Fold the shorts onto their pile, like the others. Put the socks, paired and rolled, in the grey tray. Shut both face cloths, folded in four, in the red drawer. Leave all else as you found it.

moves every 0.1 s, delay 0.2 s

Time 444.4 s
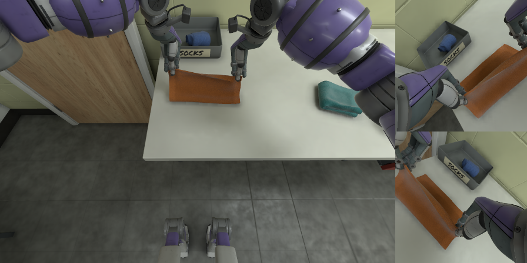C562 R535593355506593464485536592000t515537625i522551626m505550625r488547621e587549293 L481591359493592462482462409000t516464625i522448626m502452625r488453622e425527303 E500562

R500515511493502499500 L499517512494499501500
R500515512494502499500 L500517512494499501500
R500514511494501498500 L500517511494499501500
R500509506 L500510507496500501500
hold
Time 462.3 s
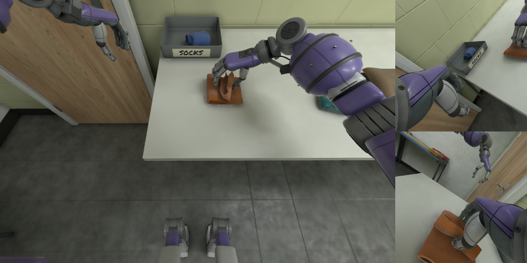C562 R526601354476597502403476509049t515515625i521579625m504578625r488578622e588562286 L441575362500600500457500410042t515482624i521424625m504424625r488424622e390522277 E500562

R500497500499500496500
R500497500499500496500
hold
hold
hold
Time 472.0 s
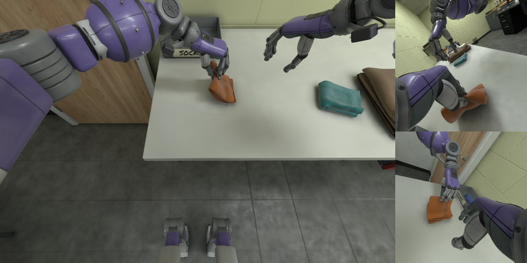C562 R559573346494600507430491571047t515516624i521578625m504578625r488578622e616544265 L519590354523597499403523503003t515467625i522449626m509449626r487453621e435543304 E500562

L502477498500498501500e496483502
L493478493500496500500
L485479487500493499500
L480479484500491499500
L480479483500490499500
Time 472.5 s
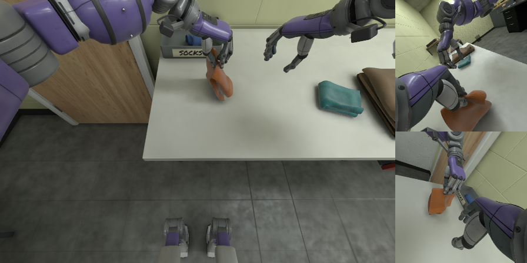C562 R559573346494600506430491571047t515516624i521578625m504578625r488578622e616544265 L517578352521598501402521497003t515467625i522449626m509449626r487453621e431535305 E500562

L480479484500490499500
L480480484500491499500
L480479484500491499500e473481484
L480479484499491499500e473481482
L481479484499491499500e476483482
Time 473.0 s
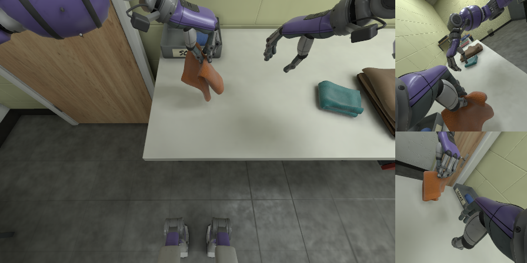C562 R559573346494600507430491571047t515516624i521578625m504578625r488578622e616544265 L507566343522597505405523480003t514467625i522449626m509449626r487453621e413527297 E500562

L482481485500492499500e477486481
L489487491500495499500
L496496496
L500500500
hold
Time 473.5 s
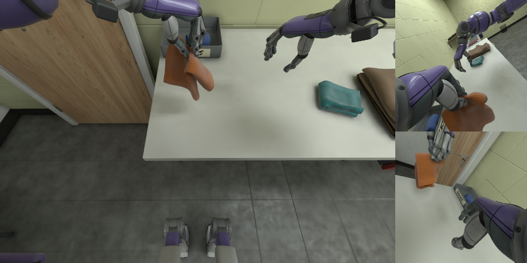C562 R559573346494600507430491571047t515516624i521578625m504578625r488578622e616544266 L498557337523597508409525467003t514467624i522449626m509449626r487453621e401519289 E500562

hold
hold
hold
hold
hold
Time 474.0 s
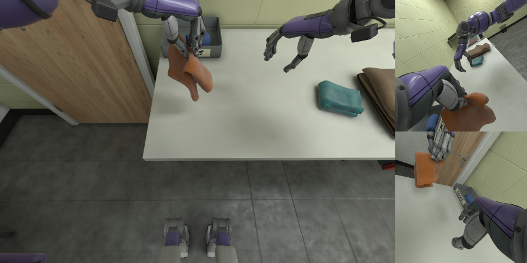C562 R559573346494600507430491571047t515516624i521578625m504578625r488578622e616544265 L498557337523597508409524468003t514467624i522449626m509449626r487453621e401519289 E500562

hold
hold
hold
hold
hold
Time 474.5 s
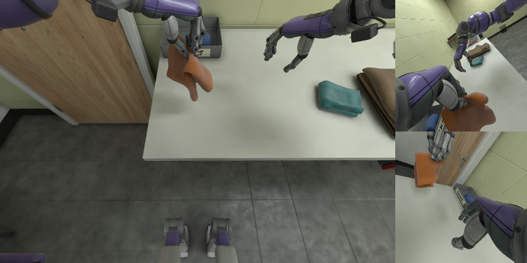C562 R559573346494600507430491571047t515516624i521578625m504578625r488578622e616544265 L498557337523597508409524468003t514467624i522449626m509449626r487453621e401519289 E500562

hold
hold
hold
hold
hold
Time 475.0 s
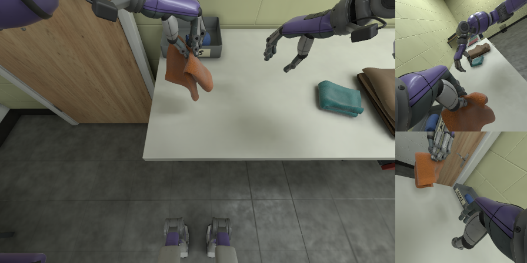C562 R559573346494600507430491571047t515516624i521578625m504578625r488578622e616544265 L498557337523597508409524468003t514467624i522449626m509449626r487453621e401519289 E500562

hold
hold
hold
hold
hold
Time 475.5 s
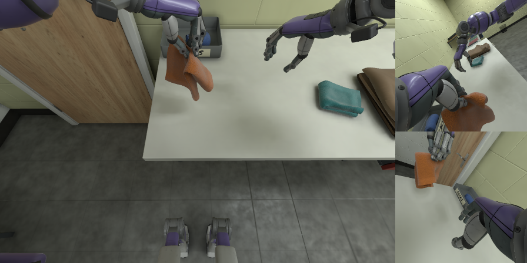C562 R559573346494600507430491571047t515516624i521578625m504578625r488578622e616544265 L498557337523597508409524468003t514467624i522449626m509449626r487453621e401519289 E500562

hold
hold
hold
B500499500
B499497500
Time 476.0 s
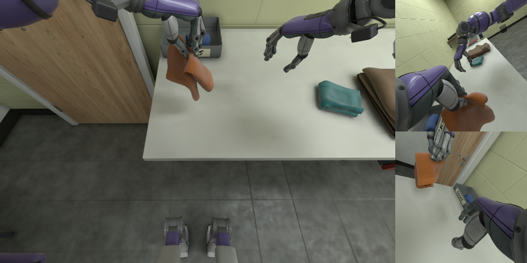C562 R559573346494600507430491571047t515516624i521578625m504578625r488578622e616544265 L498557337523597508409524468003t514467624i522449626m509449626r487453621e401519289 E500562

B499495500
B498493500
B498491500
B497490500
B497488500
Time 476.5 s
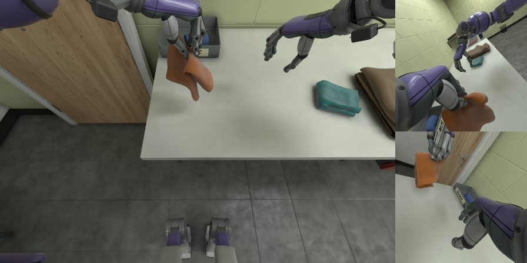C562 R559573346494600506430491571047t515516624i521578625m504578625r488578622e615544265 L498557337523597508409524468003t514467624i522449626m509449626r487453621e401519289 E500562

B496486500
B496484500
B495482500
B495480500
B494478500
